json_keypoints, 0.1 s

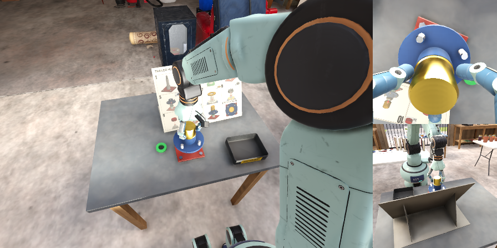R 435 95 144, 0 0 -100, 15 99 0, 59, tips 0 -37 147, 33 19 146, -33 19 146. Base. Camera 50 193 650, 62 -15 -77, -23 -97 0
{"arm": {"points": [434.2, 95.6, 264.5, 428.7, 56.3, 144.5, 440.3, 134.4, 144.4], "thumb": [0.0, -37.0, 146.6], "index": [32.6, 18.9, 146.5], "middle": [-32.6, 18.9, 146.5]}, "base": [0.0, 0.0, 0.000]}

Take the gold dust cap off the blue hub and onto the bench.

{"arm": {"points": [434.1, 95.6, 264.5, 429.2, 60.3, 144.6, 439.7, 130.5, 144.5], "thumb": [0.0, -34.9, 146.6], "index": [28.6, 16.9, 146.5], "middle": [-28.6, 16.9, 146.5]}, "base": [-0.1, -0.1, 0.000]}
